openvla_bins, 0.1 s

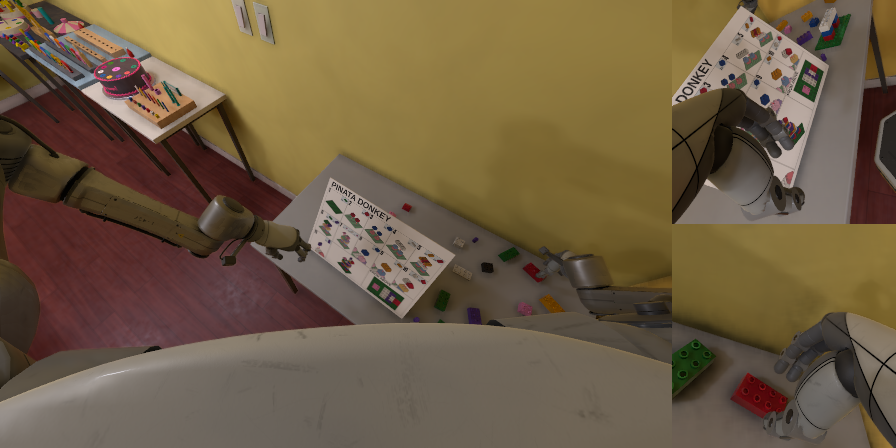R 713 156 824, 0 50 87, 83 -48 28, 43, tips 14 21 134, 26 80 135, 7 81 135, -11 44 71. L -133 94 697, 0 50 87, -100 6 -3, 42, tips 14 -22 134, 26 -80 135, 7 -80 135, -11 -43 71. Base. Camera 850, 0 -50 -87

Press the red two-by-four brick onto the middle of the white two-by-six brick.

128 131 134 128 128 128 107 128 128 128 128 128 128 128 128 128 128 128 128 128 128 128 128 128 128 104 128 128 128 128 128 128 128 128 128 128 128 128 128 128 128
